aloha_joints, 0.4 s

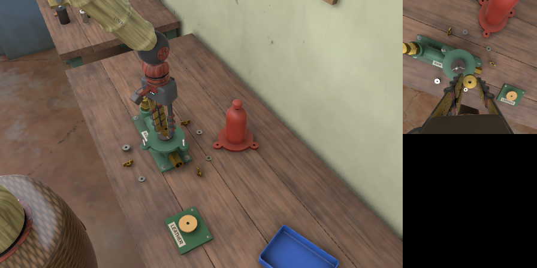R joints 2 12 34 99 1 35 -5, 548 -11 177, 0 1 -100, 5 -100 -1, 33. Torso joints 356. Camera 100 -603 902, 49 49 -72, 67 -74 -3
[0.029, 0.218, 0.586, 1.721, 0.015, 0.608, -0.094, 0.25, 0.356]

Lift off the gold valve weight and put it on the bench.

[0.185, 0.202, 0.645, 1.787, 0.006, 0.504, -0.242, 0.20, 0.356]
